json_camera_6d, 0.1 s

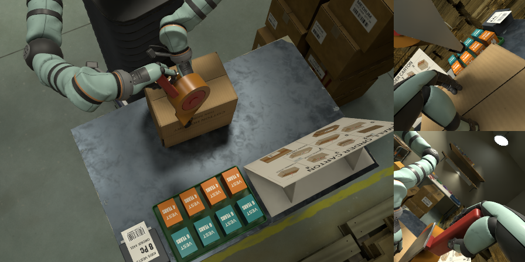R -79 -118 925, 36 14 92, 83 -50 -25, 16, tips 10 25 104, 23 51 105, 3 55 105. L -33 -129 1224, -2 38 92, -49 -81 32, 60, tips 11 -3 105, 18 -75 106, 4 -77 105. Base. Camera 2092, 2 -37 -93
{"right": {"position": [-0.079, -0.118, 0.925], "rotation": [-0.421, -0.857, 0.298, 0.831, -0.496, -0.252], "gripper": 0.016, "thumb": [0.010, 0.025, 0.104], "index": [0.023, 0.051, 0.105], "middle": [0.003, 0.055, 0.105]}, "left": {"position": [-0.033, -0.129, 1.224], "rotation": [-0.870, 0.449, -0.205, -0.493, -0.807, 0.324], "gripper": 0.060, "thumb": [0.011, -0.003, 0.105], "index": [0.018, -0.075, 0.106], "middle": [0.004, -0.077, 0.105]}, "base": [0.000, 0.000, 0.000]}

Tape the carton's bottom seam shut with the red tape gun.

{"right": {"position": [-0.021, -0.138, 0.935], "rotation": [-0.415, -0.857, 0.306, 0.812, -0.500, -0.301], "gripper": 0.001, "thumb": [0.017, 0.058, 0.088], "index": [0.017, 0.033, 0.096], "middle": [0.004, 0.041, 0.099]}, "left": {"position": [-0.032, -0.126, 1.230], "rotation": [-0.868, 0.452, -0.203, -0.496, -0.805, 0.325], "gripper": 0.062, "thumb": [0.012, -0.003, 0.105], "index": [0.018, -0.076, 0.106], "middle": [0.004, -0.077, 0.105]}, "base": [0.000, 0.000, 0.000]}
